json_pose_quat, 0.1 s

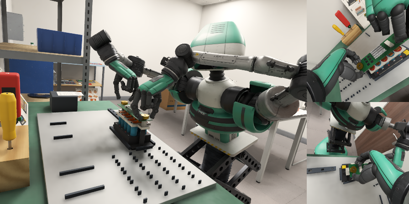R 510 -81 143, 0 0 -100, -83 56 0, 32, tips 15 23 124, 24 70 125, 6 70 125, -10 41 66, -21 39 59. L 509 85 125, 0 1 -100, -99 13 0, 29, tips 15 -25 124, 24 -69 126, 6 -69 125, -10 -40 66, -22 -39 60. Base. Camera 821 587 313, -54 -81 -24, -84 52 13
{"right": {"position": [0.510, -0.081, 0.143], "rotation": [0.000, 0.467, -0.884, 0.002], "gripper": 0.032, "thumb": [0.015, 0.023, 0.124], "index": [0.024, 0.070, 0.125], "middle": [0.006, 0.070, 0.125], "ring": [-0.010, 0.041, 0.066], "little": [-0.021, 0.039, 0.059]}, "left": {"position": [0.509, 0.085, 0.125], "rotation": [0.002, -0.661, 0.751, 0.002], "gripper": 0.029, "thumb": [0.015, -0.025, 0.124], "index": [0.024, -0.069, 0.126], "middle": [0.006, -0.069, 0.125], "ring": [-0.010, -0.040, 0.066], "little": [-0.022, -0.039, 0.060]}, "base": [0.000, 0.000, 0.000]}

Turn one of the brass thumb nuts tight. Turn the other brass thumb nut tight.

{"right": {"position": [0.510, -0.081, 0.140], "rotation": [0.000, 0.464, -0.886, 0.002], "middle": [0.006, 0.071, 0.125], "ring": [-0.010, 0.041, 0.065]}, "left": {"position": [0.509, 0.085, 0.124], "index": [0.024, -0.069, 0.125], "middle": [0.006, -0.069, 0.126], "little": [-0.021, -0.039, 0.060]}}
